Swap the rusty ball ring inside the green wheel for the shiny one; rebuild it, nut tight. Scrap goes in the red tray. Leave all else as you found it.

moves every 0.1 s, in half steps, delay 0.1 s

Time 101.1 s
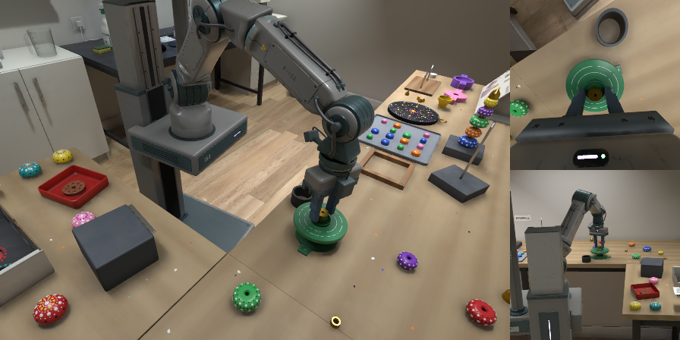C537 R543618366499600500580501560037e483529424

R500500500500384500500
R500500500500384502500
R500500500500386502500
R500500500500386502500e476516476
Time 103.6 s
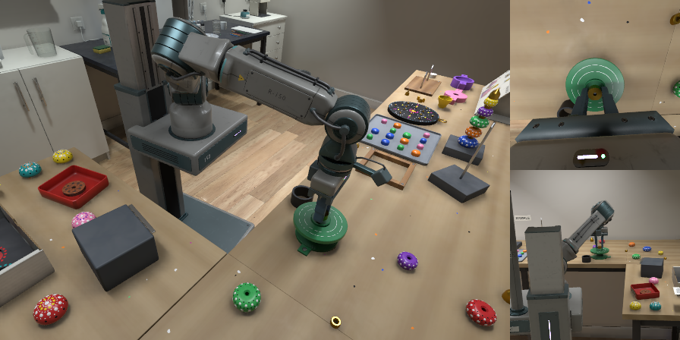C537 R543617366500600500444500417025e466544406

R500500500500586500500
R500500500500610498500
R500498500500614498500e514480517
R500498500498616498500
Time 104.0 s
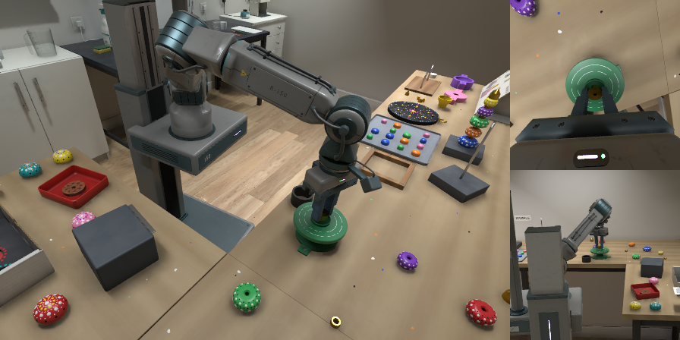C537 R543618366500600500411500455025e468541408

R500498500498616500500
R498498500500616498500
R498498498500614498500
R498498498500614500500e516484517
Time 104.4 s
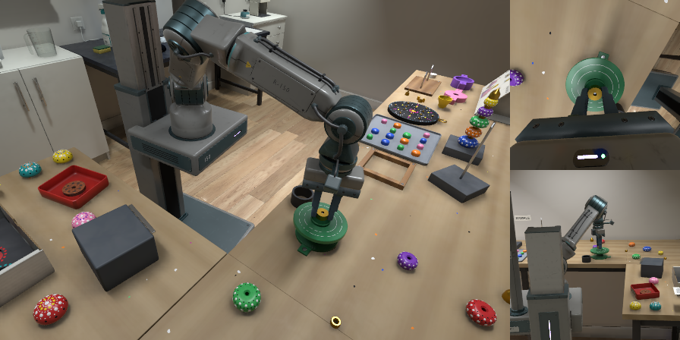C537 R544618366500600500406500534025e472536412

R498498500500616500500
R498498500500616500500
R498498500498616500500
R496498501498616500500
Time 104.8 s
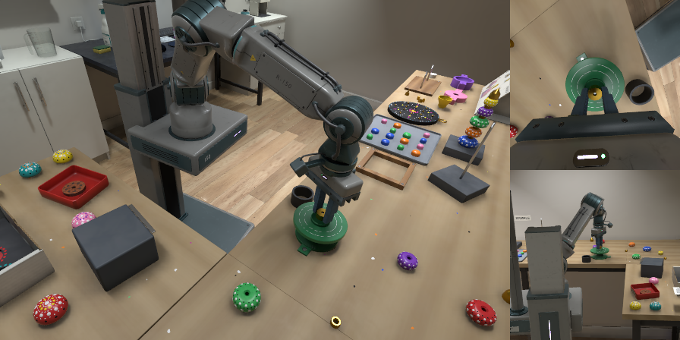C537 R544618366500600501460500592025e476533416

R496498501500616500500e516488519
R496498501500614500500
R497498503500614500500
R497498503500616500500
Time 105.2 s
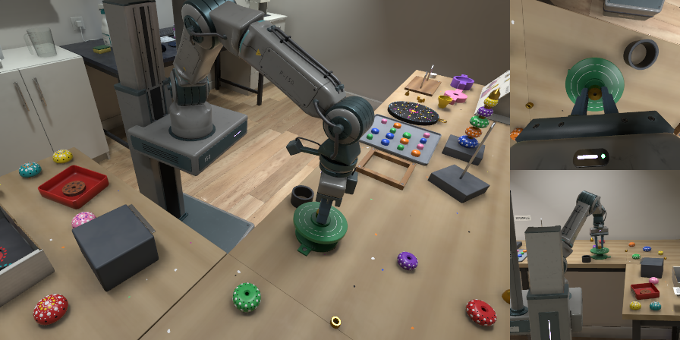C537 R544618366500600500539500592025e480531420

R497498503500616500500
R497498503500616500500
R497498503500614500500
R499498504500614500500e518494517
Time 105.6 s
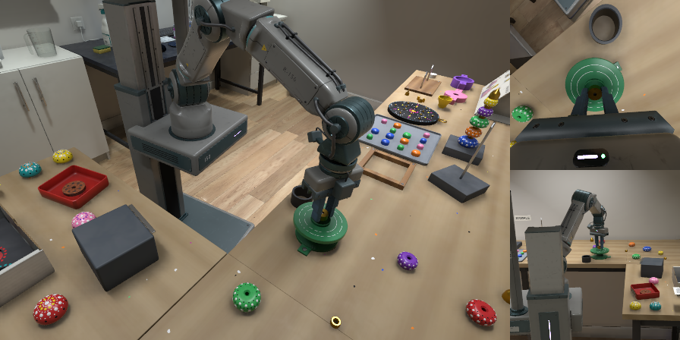C537 R543618366500600500594500534025e485529425

R499498504500616498500
R499498504500616498500
R499498504500616498500
R499498504500614498500
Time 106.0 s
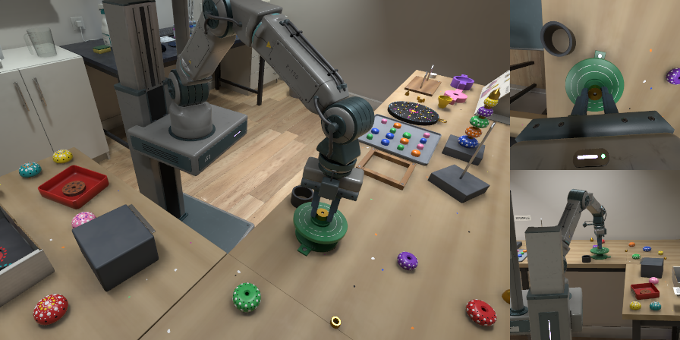C537 R543618366500600500589500455025e489528428

R500498502500614498500
R500498502500614498500
R500498502500616498500e519500514
R500498502500616498500
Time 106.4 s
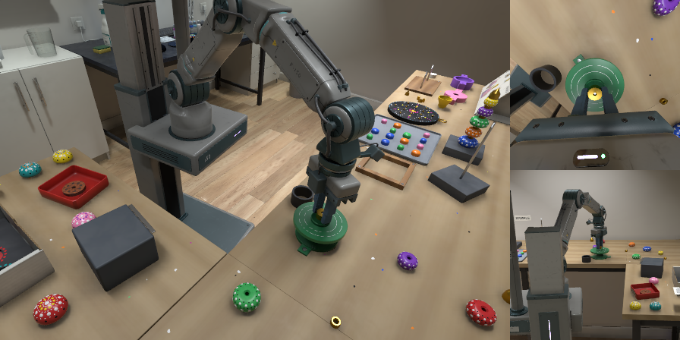C537 R543618366500600500528500404025e494527432

R502498502500616498500
R502498502500614498500
R502498502500608498500
R502498500500570500500
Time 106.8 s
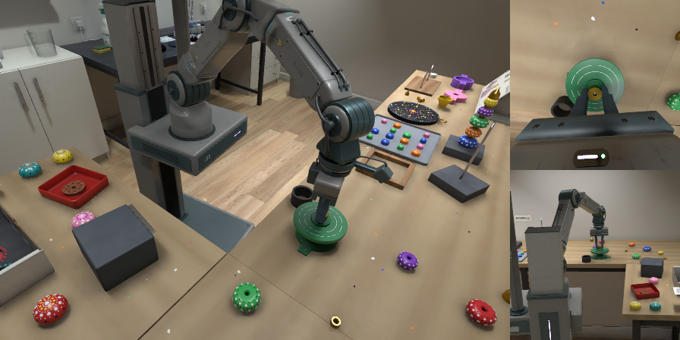C537 R543618366500600500449500414025e498528436

R502498500500528500500
hold
hold
R500498500500498498513
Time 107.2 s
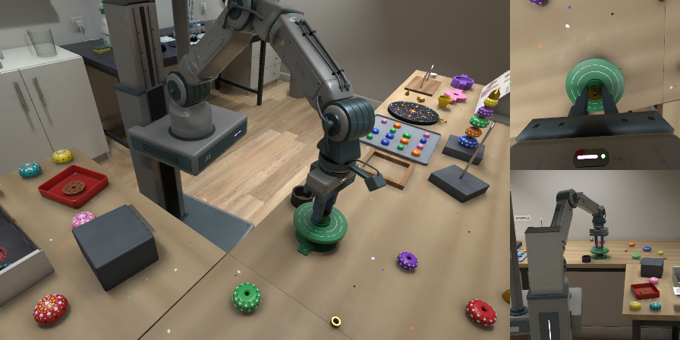C537 R543618366499600500425500434024e501528437

hold
R500500500500500500500
hold
R500500500500492500500
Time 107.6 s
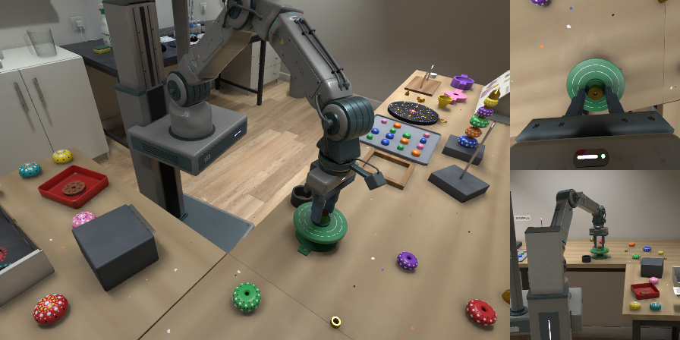C537 R543618366500600500425500434037e500528437

R498500500500454500500
R498500500500412502500
R500500500500390502500e473496481
R500500500500386500500
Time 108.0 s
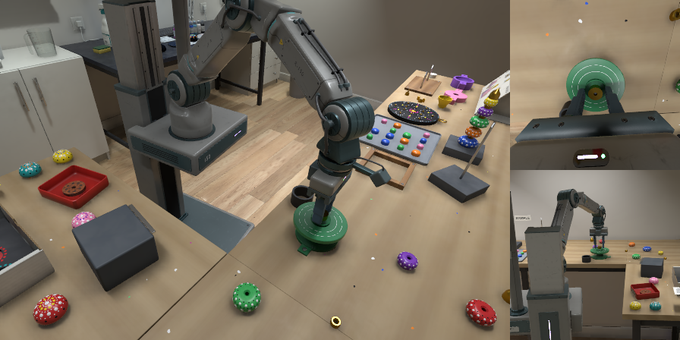C537 R543618366500600500449500414037e499528436

R500498498500384500500
R500500500500384500500
R500500500500384500500
R498500500500386500500
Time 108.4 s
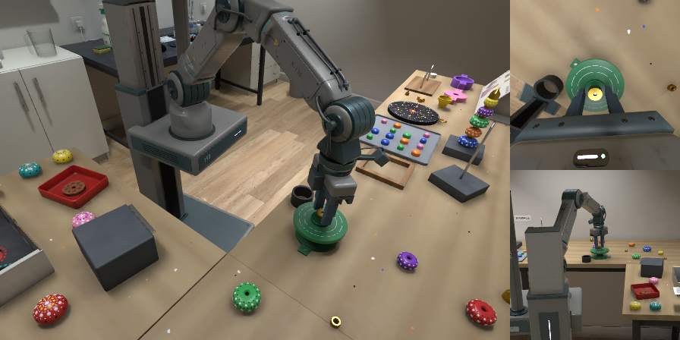C537 R543618366500600500527500404037e494527432

R500498500500386502500e473502481
R500500502500384502500
R500500500500384502500
R500500500500386500500
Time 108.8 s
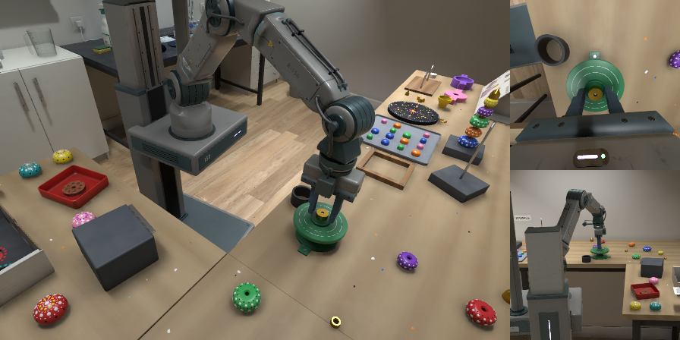C537 R543618366499600500589500454037e489527428

R500500500500386500500
R498500500500384502500
R500500500500384502500e475510477
R500500500500386502500
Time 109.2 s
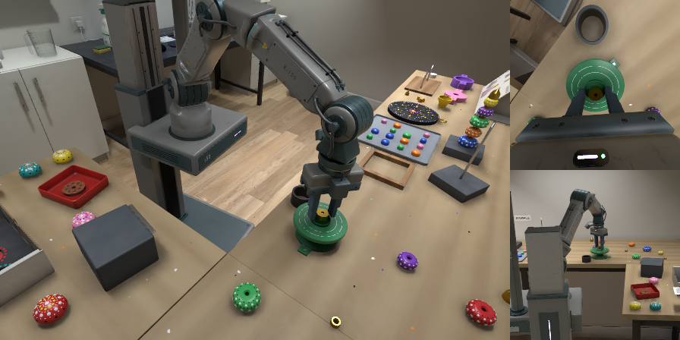C537 R543618366500600500594500533037e485528425

R498500498500386500500
R500500500500384500500
R500502500500384502500
R500502500500386502500
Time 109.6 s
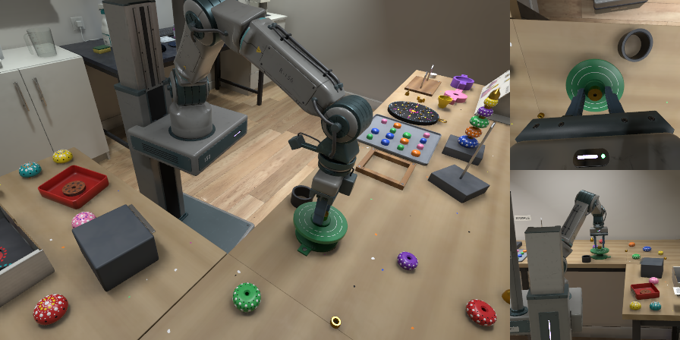C537 R543618366500600500541500591037e479530421

R500500500500386502500e476516476
R500498502500384502500
R500500500500384502500
R500500500500386502500
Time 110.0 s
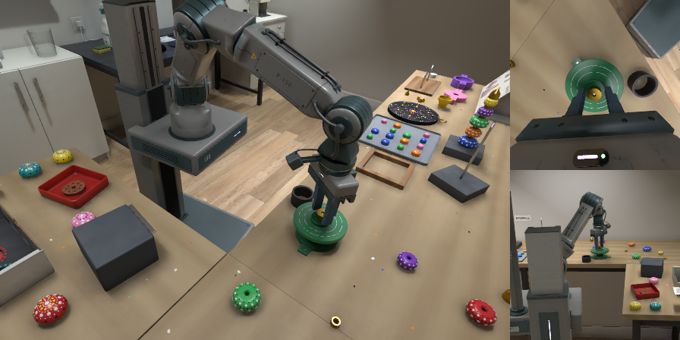C537 R543618366500600500461500592037e475533416

R500500500502386500500
R500500500502384500500
R500502500500384502500e478522476
R500500500500386502500
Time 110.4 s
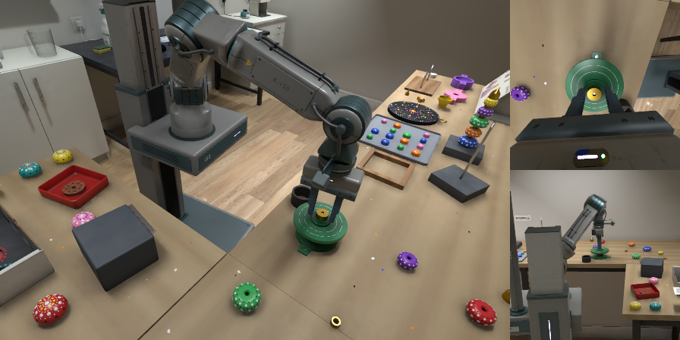C537 R543618366500600500406500535037e471536412

R500500500500386500500
R500500500500384500500
R500500502500384502500
R500500500500392502500e486528481
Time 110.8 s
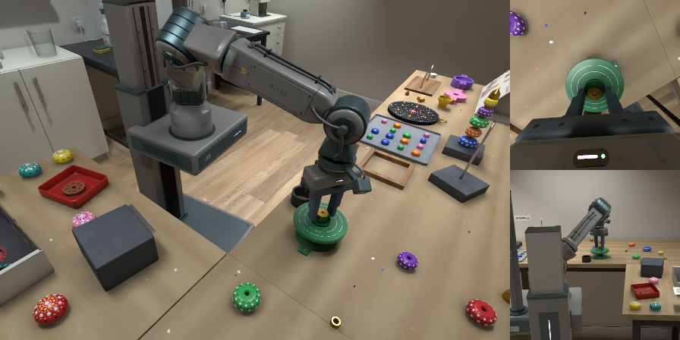C537 R543618366500600500410500456037e468541408

R500500500502430500500
hold
R500500500500496500500
hold
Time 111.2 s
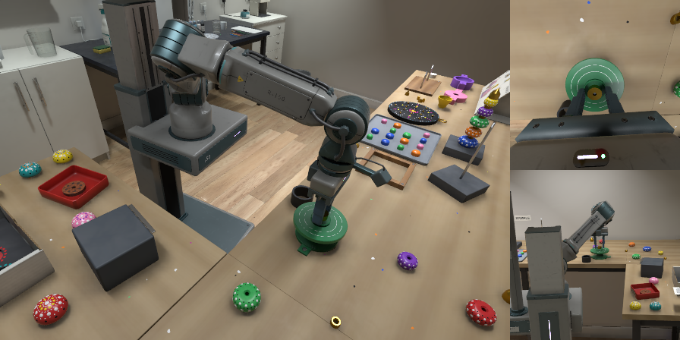C537 R543618366500600500444500417037e466544405

R500500500500500500463
hold
hold
hold
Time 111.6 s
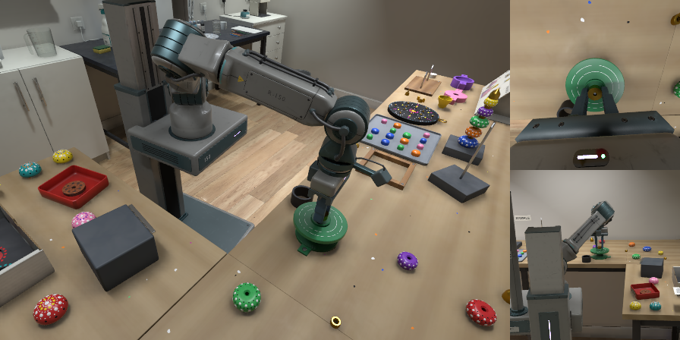C537 R543618366500600500444500417025e466544405

R500500500500508500500
R500500500500546500500
R500500500500588500500
R500500500500610500500
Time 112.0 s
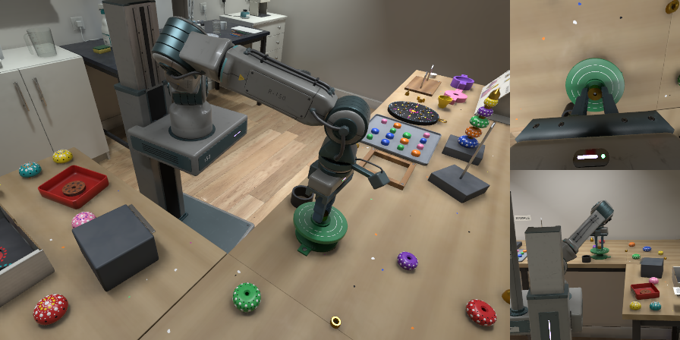C537 R543618366500600500428500430025e466544406

R500500500498614498500
R500500500498616498500e514478517
R498500500500616500500
R498500500500616500500
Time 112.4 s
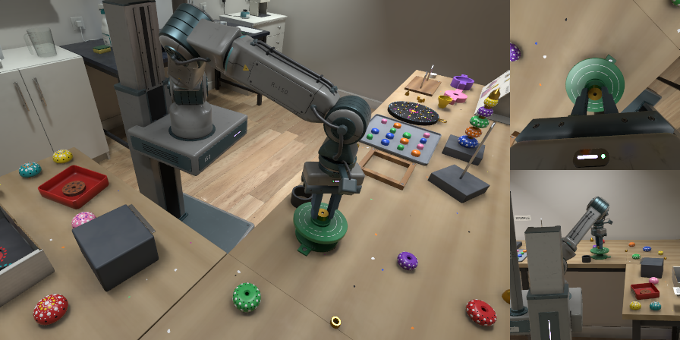C537 R543618366500600500400500504025e469539410

R498500498500614500500
R498498500500614498500
R498498500498616498500
R498498500498616500500e516484519
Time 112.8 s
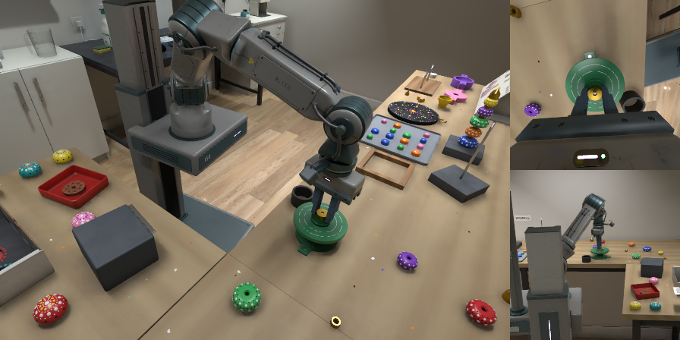C537 R544618366500600500434500575025e474535414

R496498501500616500500
R496498501500616498500
R496498501500616500500
R496498501500614500500
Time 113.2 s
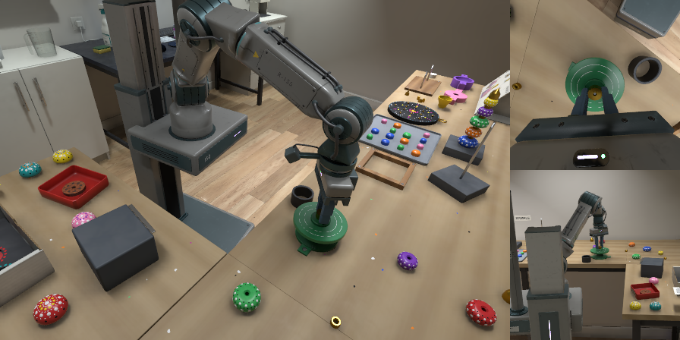C537 R544618366500600500510500599025e477532418

R497498503500614500500
R497498503500616500500
R497498503500616500500
R497498503500616500500e518494517
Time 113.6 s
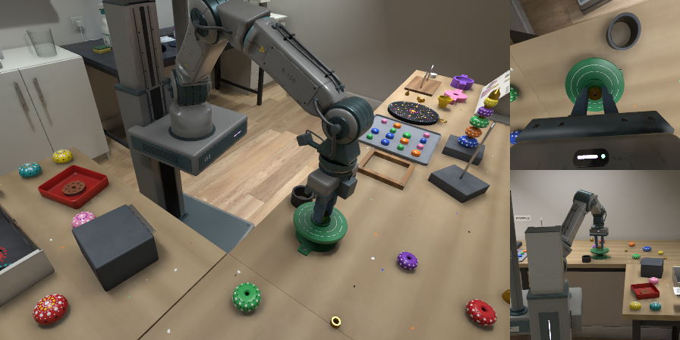C537 R544618366500600500579500561025e482529423

R497498503500616500500
R498498502500616500500
R499498504500614498500
R499498504500614498500
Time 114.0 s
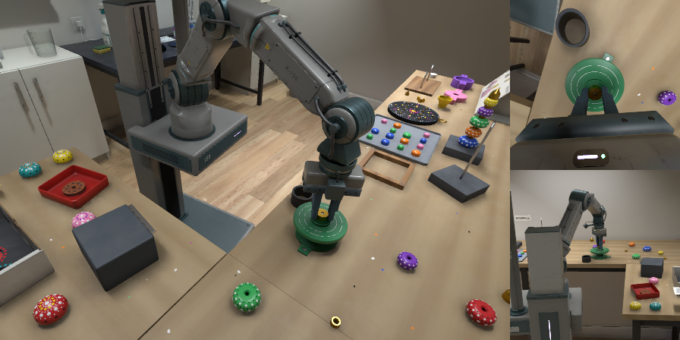C537 R543618366499600500599501483025e487528426

R499498504500614498500
R498498502502616498500
R500498502502616498500
R500498502500616498500e517498515
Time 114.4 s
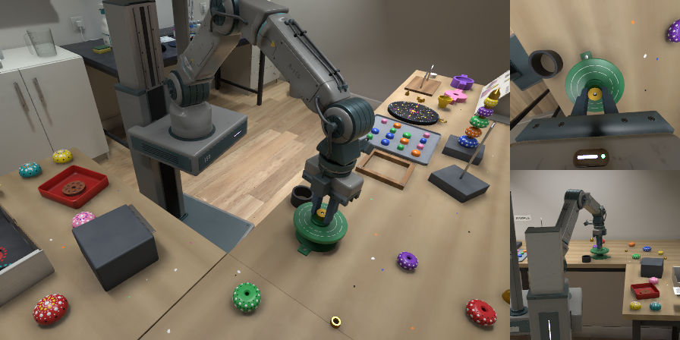C537 R543618366500600500556500417025e492528431

R500498502500614498500
R500498502500616498500
R500498502500616500500
R500498502500618500500
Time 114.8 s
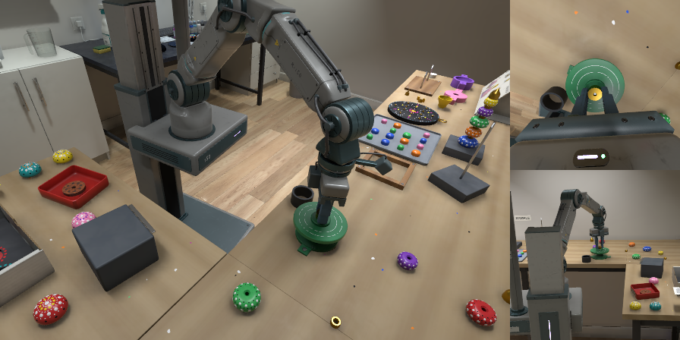C537 R543618366500600500478500402025e496527434

R500500502500610500500
R500500502500572500500
R500500500500530500500
hold
